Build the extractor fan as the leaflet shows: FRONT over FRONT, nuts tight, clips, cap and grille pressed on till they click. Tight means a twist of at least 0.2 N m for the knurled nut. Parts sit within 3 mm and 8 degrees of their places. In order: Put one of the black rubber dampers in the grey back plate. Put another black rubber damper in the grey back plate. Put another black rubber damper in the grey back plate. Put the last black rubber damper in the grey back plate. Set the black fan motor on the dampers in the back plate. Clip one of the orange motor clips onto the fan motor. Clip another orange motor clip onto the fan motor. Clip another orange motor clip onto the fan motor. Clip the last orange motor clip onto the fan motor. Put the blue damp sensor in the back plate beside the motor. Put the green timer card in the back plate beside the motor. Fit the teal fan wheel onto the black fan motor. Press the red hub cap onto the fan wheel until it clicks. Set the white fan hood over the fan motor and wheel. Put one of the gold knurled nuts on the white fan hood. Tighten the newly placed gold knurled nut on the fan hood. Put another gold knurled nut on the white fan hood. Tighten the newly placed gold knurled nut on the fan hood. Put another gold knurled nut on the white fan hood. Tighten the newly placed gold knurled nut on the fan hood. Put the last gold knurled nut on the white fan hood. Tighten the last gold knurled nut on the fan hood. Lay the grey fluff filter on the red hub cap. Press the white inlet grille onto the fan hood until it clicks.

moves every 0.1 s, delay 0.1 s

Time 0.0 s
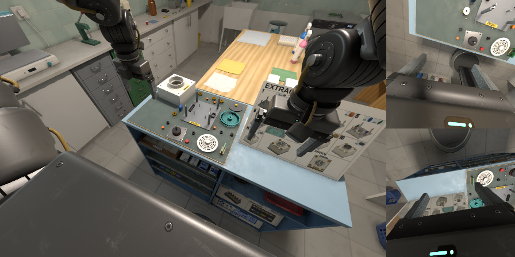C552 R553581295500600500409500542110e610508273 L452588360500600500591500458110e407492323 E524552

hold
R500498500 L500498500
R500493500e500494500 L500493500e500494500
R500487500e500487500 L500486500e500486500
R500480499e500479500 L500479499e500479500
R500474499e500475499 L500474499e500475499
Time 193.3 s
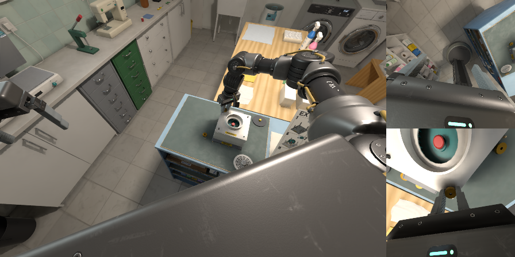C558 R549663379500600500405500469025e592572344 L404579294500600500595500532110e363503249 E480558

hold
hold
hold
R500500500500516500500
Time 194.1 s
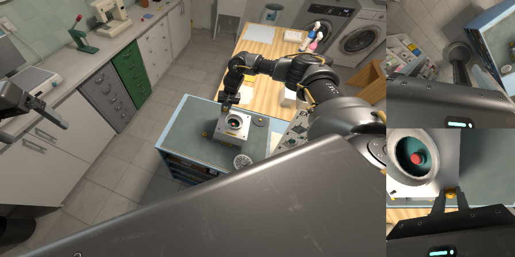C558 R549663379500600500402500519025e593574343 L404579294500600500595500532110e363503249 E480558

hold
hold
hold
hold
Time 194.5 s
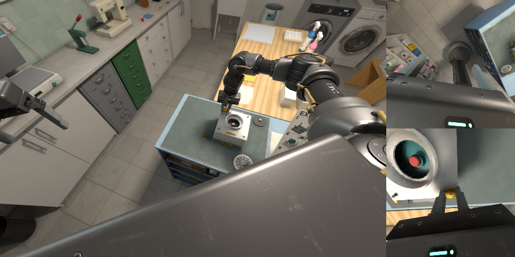C558 R549663379500600500402500522024e593574343 L404579294500600500595500532110e363503249 E480558

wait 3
R500498499500496500514
R500498499500489500508
R500498499500470500500e500491502
R500499499500451500500e498485504
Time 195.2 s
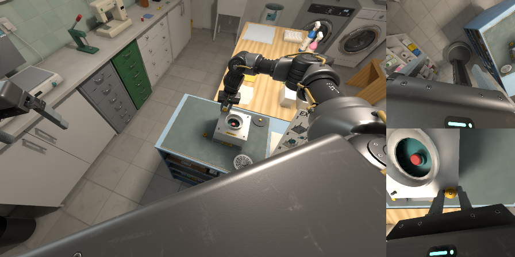C558 R549663378500600500401500514032e593573343 L404579294500600500595500532110e363503249 E480558

R500500500500440500500
R499500500500436500500
R500500500500437500500e496489504
R500500499500436500500
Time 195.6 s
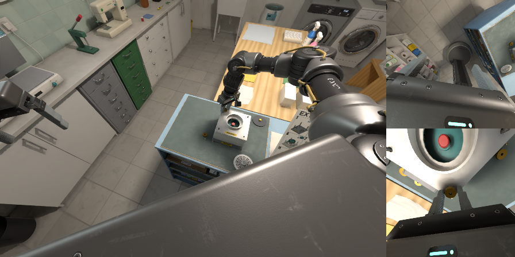C558 R549663379500600500419500441032e592569344 L404579294500600500595500532110e363503249 E480558

R500499500500437500500
R500500500500440500500
R500500500500459500500
R500500500500481500500
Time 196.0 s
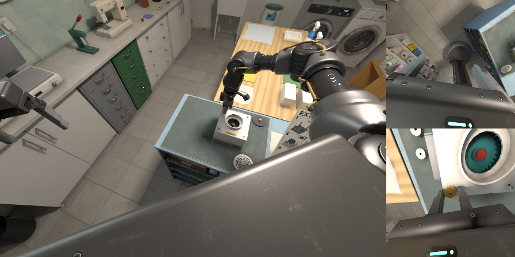C558 R549663379500600500485500401032e591565346 L404579294500600500595500532110e363503249 E480558

hold
hold
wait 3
R501501500
hold
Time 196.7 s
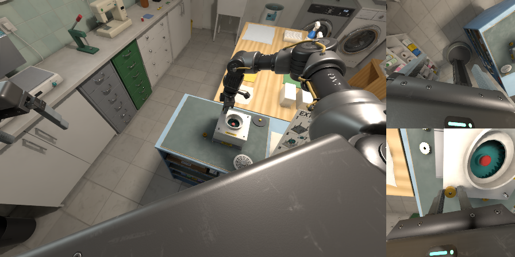C558 R549663379500600500493500400032e591564346 L404579294500600500595500532110e363503249 E480558

hold
hold
R500500500500504500468
R500500500500510500500
R500500500500524500500
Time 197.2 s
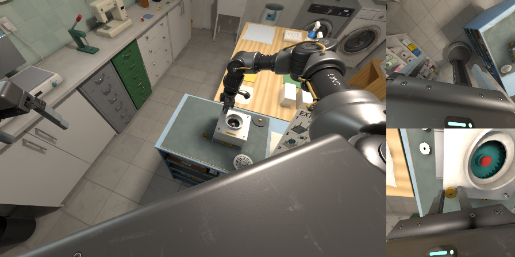C558 R549663379500600500492500400032e591565345 L404579294500600500595500532110e363503249 E480558

R500499500500534500500
R500499500500528500500
R500499500500514500500
R500499500500504500500
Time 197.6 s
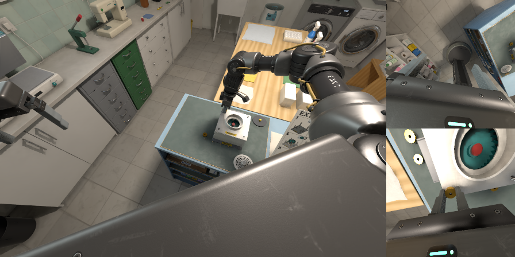C558 R549663379500600500460500409024e592567345 L404579294500600500595500532110e363503249 E480558

hold
hold
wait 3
R500499500500511500500
R500499500500520500500
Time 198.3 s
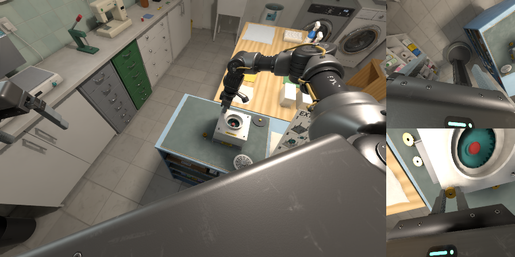C558 R549663379500600500457500410023e591567345 L404579294500600500595500532110e363503249 E480558

R500499500500519500500
hold
hold
hold
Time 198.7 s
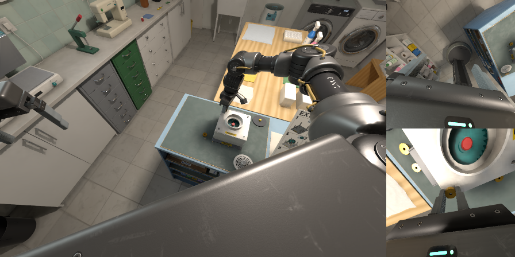C558 R549663379500600500442500419024e592568345 L404579294500600500595500532110e363503249 E480558

R500500500500502500516
hold
hold
hold
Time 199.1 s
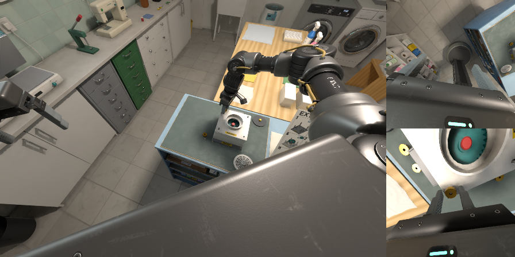C558 R549663379500600500441500419040e592568345 L404579294500600500595500532110e363503249 E480558

R500496499
R500489499
R501482500500497500500
R504480501500492500500
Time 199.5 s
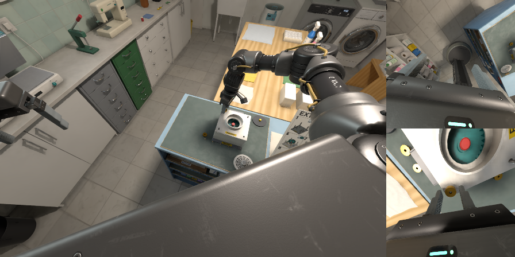C558 R549661379500600500441500420040e592567345 L404579294500600500595500532110e363503249 E480558

R508480503500484500500
R512480505500477500500
R517484507500470500500
R520491508500463500500e509485498
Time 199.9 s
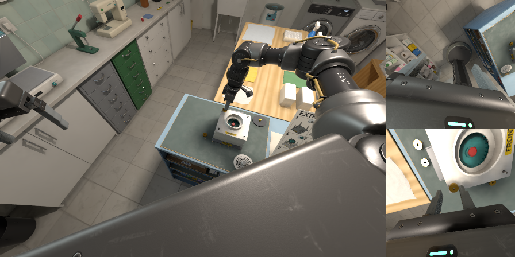C558 R552653380500600500460500408040e595562344 L404579294500600500595500532110e363503249 E480558

R523497509500458500500
R524499509500456500500
R523502509500456500500
R523506509500455500500
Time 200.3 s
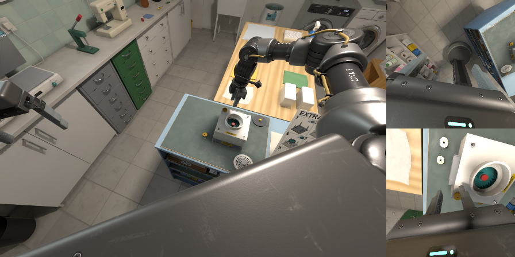C558 R561651383500600500513500401040e598558343 L404578294500600500595500532110e363503249 E480558

R523514509500455500500
R524522510500455500500
R522531509500459500500
R519539508501464500500e492516503
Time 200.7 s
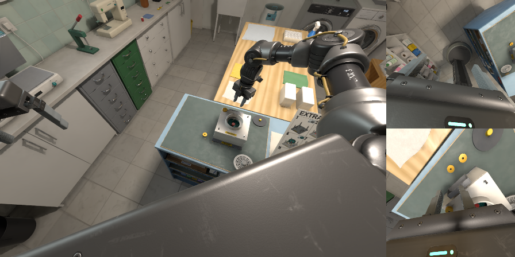C558 R570658387500600499565499424040e600558343 L404578294500600500595500532110e363503249 E480558

R515543506501471500500e489520503
R512543504501477500500e488522502
R507535502501485500500
R504524501
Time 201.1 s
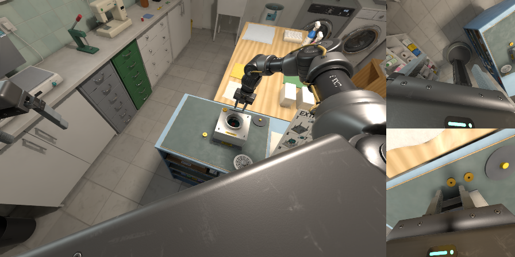C558 R575673389500600499588500453040e596565344 L404578294500600500595500532110e363503249 E480558

R501514500
R500509500
R500505500
hold
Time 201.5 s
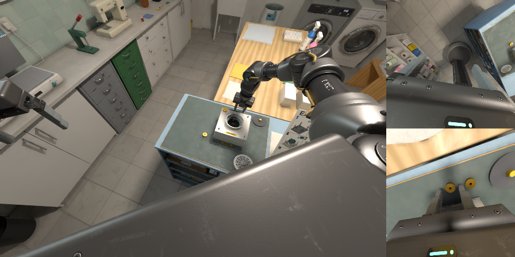C558 R576679389500600500590500456040e593570344 L404578294500600500595500532110e363503249 E480558

hold
hold
R500504500
R500508500
R499511500
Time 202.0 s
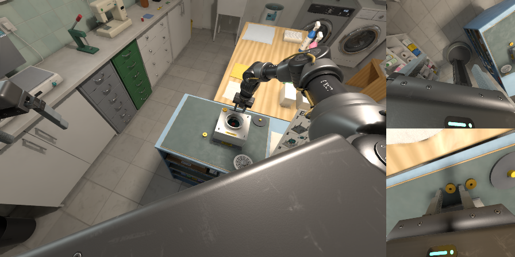C558 R576680389500600500590500455040e593570344 L404578294500600500595500532110e363503249 E480558

R500511501
R500511500
R501509500
R500505500
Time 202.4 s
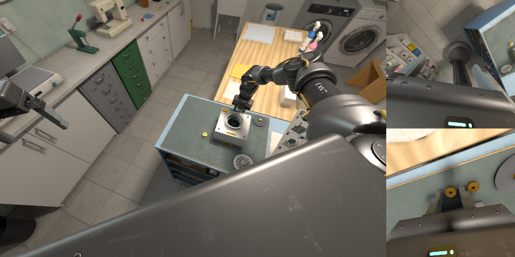C558 R576684389500600500590500455040e591574344 L404578294500600500595500532110e363503249 E480558

R500502500
hold
hold
R500500500499500500460
hold
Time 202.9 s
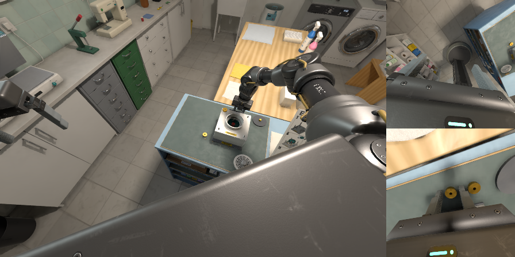C558 R576685389500600500590500455040e590575344 L404578294500600500595500532110e363503249 E480558

hold
hold
hold
hold
R500496500
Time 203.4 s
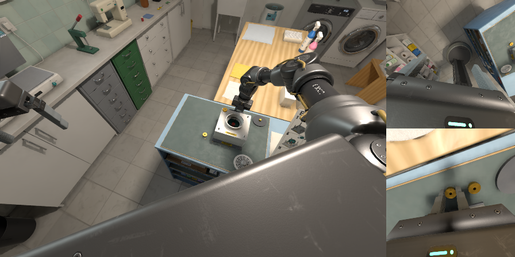C558 R576685389500600499590500456025e590575344 L404578294500600500595500532110e363503249 E480558

R500489500
R500479500
R500469499
R501460496500497500500
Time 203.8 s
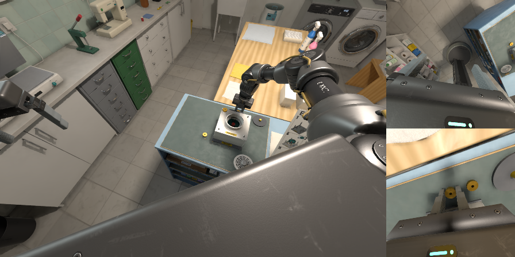C558 R576680389500600500590500455025e591572344 L404578294500600500595500532110e363503249 E480558

R502453490500492500500
R504453481500485500500
R506459473500479500500
R509469465499473500500e533471484
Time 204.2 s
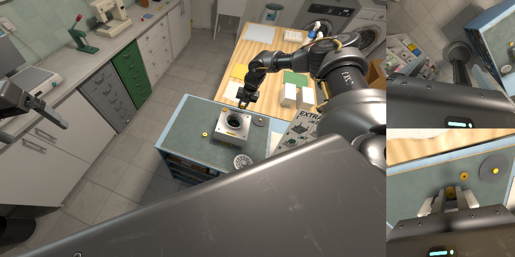C558 R577664385500600500595500467025e601560342 L404578294500600500595500532110e363503249 E480558

R510478459499468500500e534480482
R510486459499468500500e533491480
R508493465499472501500
R506499474499479501500
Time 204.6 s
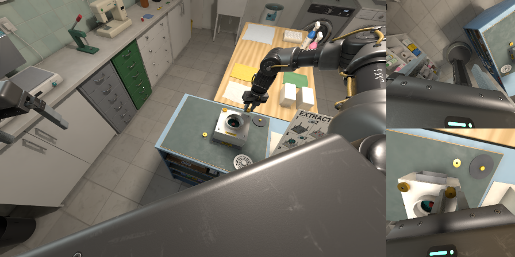C558 R580656370500600500600500506025e614552335 L404579294500600500595500532110e363503249 E480558

R504500483500486500500
R502500490500492500500
hold
hold
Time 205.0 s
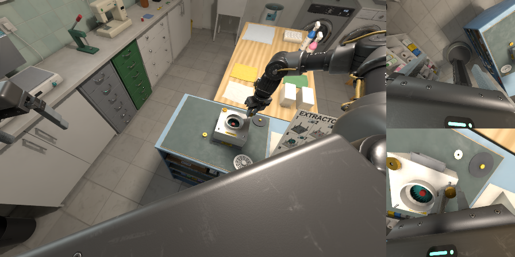C558 R581656364500600500597500523025e619552331 L404579294500600500595500532110e362503249 E480558

hold
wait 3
R499503504
R498506507
R498507508
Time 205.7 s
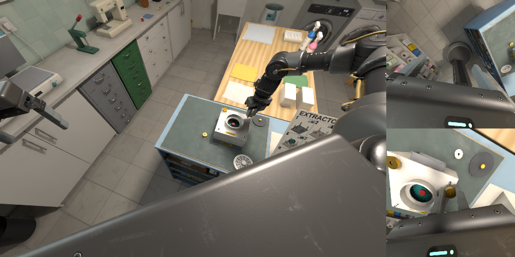C558 R581656364500600500597500523025e619552331 L404579294500600500595500532110e362503249 E480558

R499507506
R499506503
R500505501
R500504499
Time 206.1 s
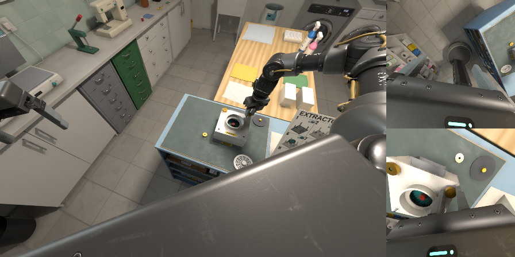C558 R581659367500600500597501523025e617554332 L404579294500600500595500532110e363503249 E480558

R501504498
R501503498
R500503499
R500502500e501504499
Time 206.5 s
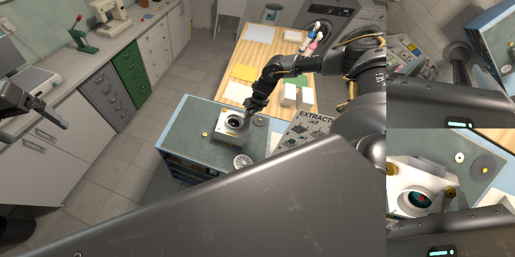C558 R581660366500600500597500523025e617555332 L404579294500600500595500532110e363503249 E480558

R500502500e502507498
R500501500
hold
hold
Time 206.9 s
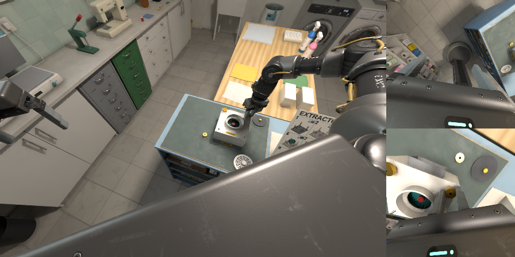C558 R581661366500600500597500523025e617557332 L404579294500600500595500532110e363503249 E480558

hold
R500500500
R500501500
R501502500500504500500
R500501500500511500500
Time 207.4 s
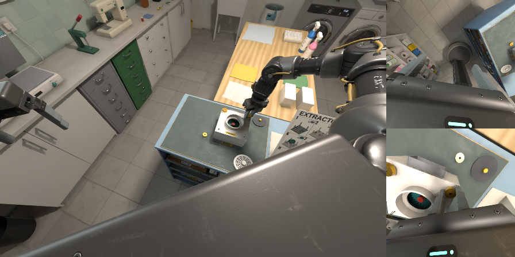C558 R581662366500600500597500523025e617557332 L404579294500600500595500532110e363503249 E480558

R501500500500529499500
R501500500500548500500
R501500500500561500500
R501500500500564499500e501505499
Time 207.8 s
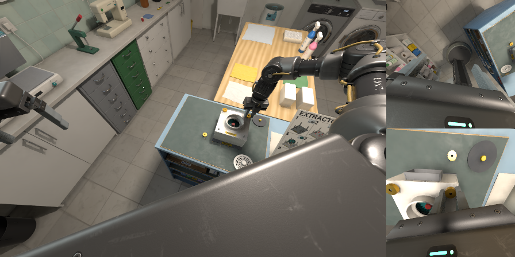C558 R581662366499600500598501480025e618559331 L404579294500600500595500532110e363503249 E480558

R501500500500564500500
R501500500500564500500
R501500499500564500500
R501500499500564500500
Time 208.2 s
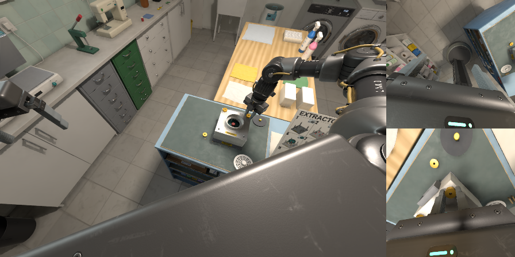C558 R581662366500600500551500414025e619561330 L404579294500600500595500532110e363503249 E480558

R501500499500564500500e500503500
R501500499500564500500
R500500499500564500500
R500500499500564500500
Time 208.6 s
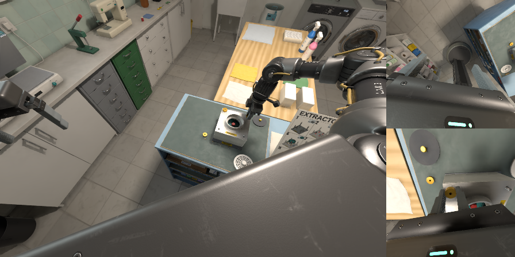C558 R581662366500600501471500404025e620562330 L404579294500600500595500532110e363503249 E480558

R500500499500564500500
R500500499500564500500
R500500499500564500500e499505500
R500500499500564500500
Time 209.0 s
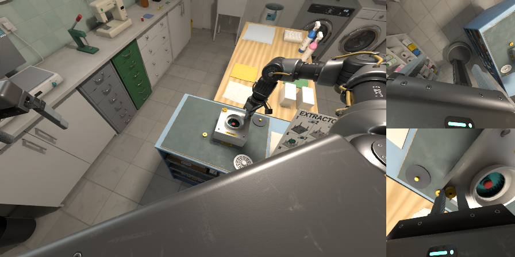C558 R581662366500600500409500458025e620565329 L404578294500600500595500532110e363503249 E480558

R500500500500564500500
R500500500500561500500
R500500500500541500500e500501500
R500500500500519500500
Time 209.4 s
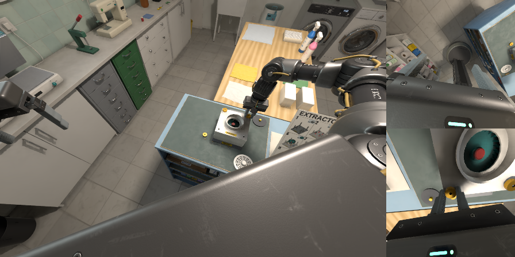C558 R581662366501600500406500535025e620567328 L404579294500600500595500532110e363503249 E480558

hold
hold
hold
R500500500500496500515
R500500500500489500507
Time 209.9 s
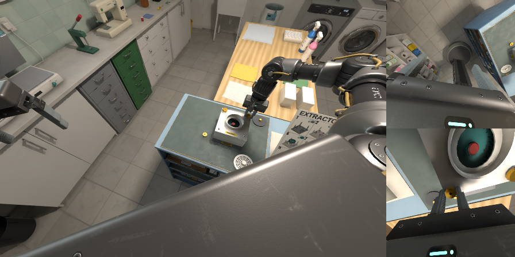C558 R581662366500600500410500543025e620567329 L404578294500600500595500532110e363503249 E480558

R500500500500469500500
R500500500500449500500
R500500500500436500500
R500500499500434500500e499493502
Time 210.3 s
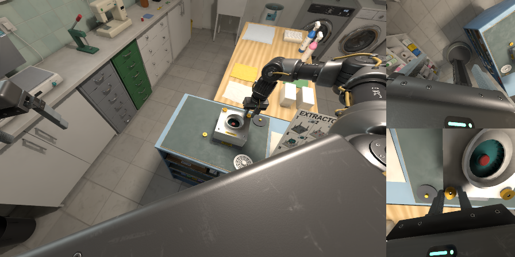C558 R581662366500600500400500499032e620566329 L404578294500600500595500532110e363503249 E480558

R500500500500433500500
R500499500500432500500
R500500500500433500500
R500500499500433500500e498493503
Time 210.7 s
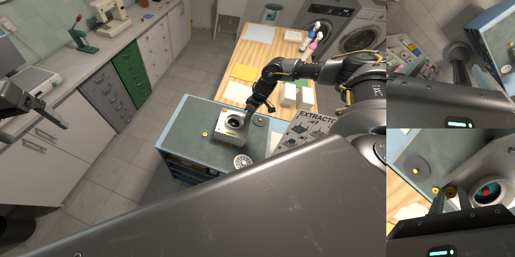C558 R581662366500600500436500423032e620564329 L404579294500600500595500532110e363503249 E480558

R500500500500432500500
R500499500500432500500
R500499500500432500500
R500500499500433500500
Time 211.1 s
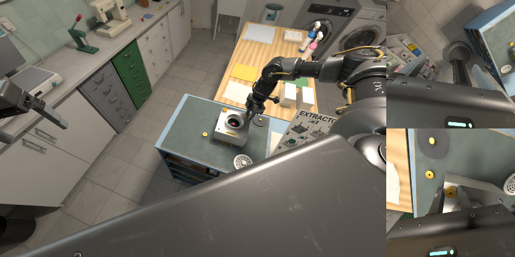C558 R581662366500600500519500402032e619562330 L404578294500600500595500532110e363503249 E480558

R500500500500433500500e497492503
R500500500500433500500
R500499501500433500500
R500500500500433500500
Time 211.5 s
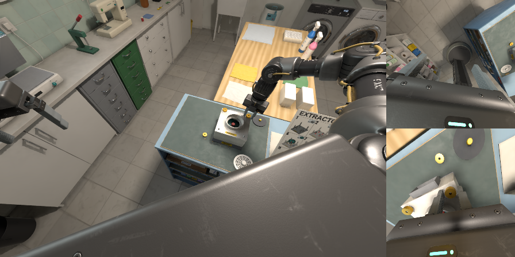C558 R581662366500600500587500451032e618560331 L404579294500600500595500532110e363503249 E480558

R500500500500433500500
R500500499500433500500e497493503
R500500499500433500500
R500499500501433500500
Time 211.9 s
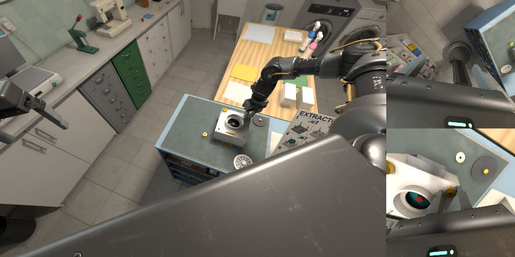C558 R581662366500600499593500536032e617558332 L404578294500600500595500532110e363503249 E480558

R500499500500433500500
R500500500500433500500
R500500500500432500500e500502500
R500500500500433500500
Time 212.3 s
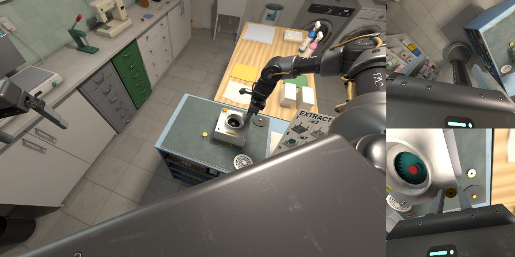C558 R581662366500600500532500595032e616555333 L404578294500600500595500532110e363503249 E480558

R501500500500433500500
R501500500500436500500
R500500500500456500500
hold
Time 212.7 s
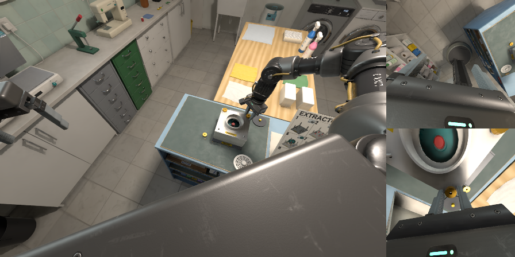C558 R581662366500600500451500587032e616555333 L404579294500600500595500532110e362503249 E480558

hold
hold
R500500500499504500468
R500500500500511500500
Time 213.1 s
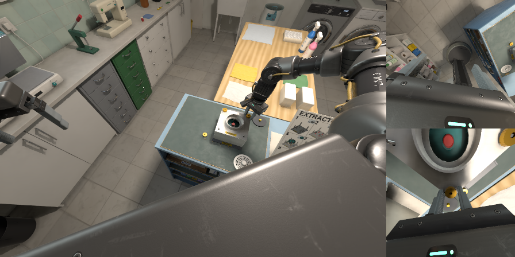C558 R581662366500600500444500583032e616555333 L404579294500600500595500532110e363503249 E480558

R500500500500531500500
R500499500500550500500
R500499500500563500500
R500499500500567500500
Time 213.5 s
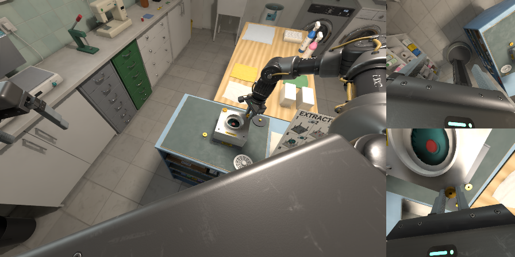C558 R581662366500600500485500599025e617556333 L404579294500600500595500532110e363503249 E480558

R500499500500567500500
R500500500501567500500e502504498
R500500500501567500500
R500500500500568500500
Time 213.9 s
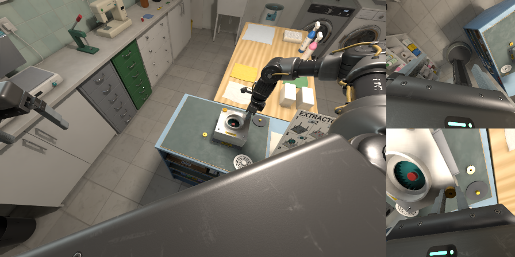C558 R581663366500600500566500575025e618560331 L404579294500600500595500532110e363504249 E480558

R500500500500568500500
R500499500500567500500
R500499500500567500500
R500500500500567500500e501505499
